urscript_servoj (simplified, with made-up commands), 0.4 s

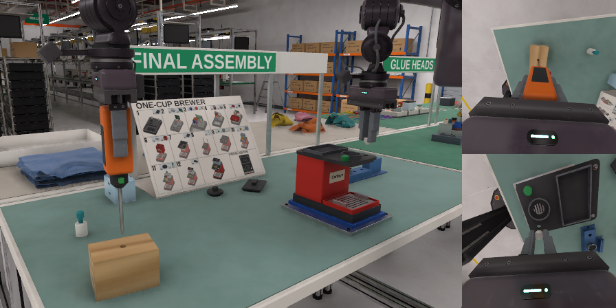R joints 107 24 -112 135 -69 0 -47, 287 -68 206, 1 0 -100, 90 -43 1, 16. L joints 120 59 -136 73 -75 20 -15, 508 497 245, 0 0 -100, 90 -43 0, 42. Torso joints 840. Base. Camera 4 858 374, 59 -77 -23, -79 -61 1
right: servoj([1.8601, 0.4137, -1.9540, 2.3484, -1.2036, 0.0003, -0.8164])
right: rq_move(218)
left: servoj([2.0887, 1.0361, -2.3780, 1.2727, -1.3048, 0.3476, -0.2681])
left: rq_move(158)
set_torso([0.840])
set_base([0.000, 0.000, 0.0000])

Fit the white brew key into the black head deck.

right: servoj([1.8536, 0.4136, -1.9560, 2.3429, -1.1983, -0.0034, -0.8218])
right: rq_move(237)
left: servoj([2.0900, 1.0380, -2.3774, 1.2764, -1.3057, 0.3456, -0.2664])
left: rq_move(181)
set_base([0.000, 0.000, -0.0001])
